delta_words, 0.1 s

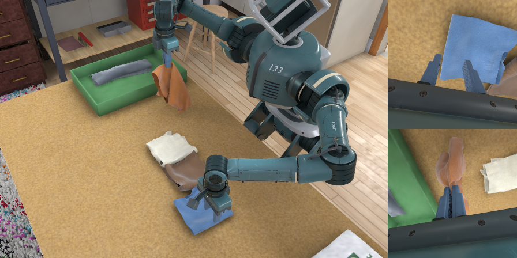R -94 753 1150, 1 100 1, 51 0 -86, 3. L 61 938 624, -2 100 3, -51 -4 86, 40. Base. Camera 999, 0 69 73, 100 -1 0

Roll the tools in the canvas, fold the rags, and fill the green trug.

R left 18 down 19 near 11 tipaway 0 open 2 L right 0 B500500500
